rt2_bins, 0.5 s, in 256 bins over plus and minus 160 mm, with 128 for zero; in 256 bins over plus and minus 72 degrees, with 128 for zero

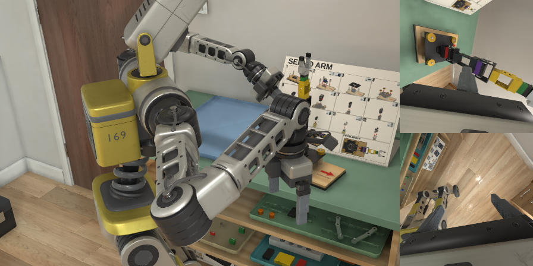R 219 -409 249, 0 0 -100, 0 -100 0, 110. L 484 84 210, 39 -72 -57, 27 -50 82, 0. Base. Camera -205 -1179 876, 27 84 -46, 94 -33 -6

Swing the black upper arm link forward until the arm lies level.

0 128 128 128 128 128 128 0 135 116 122 129 129 128 255 128 128 128
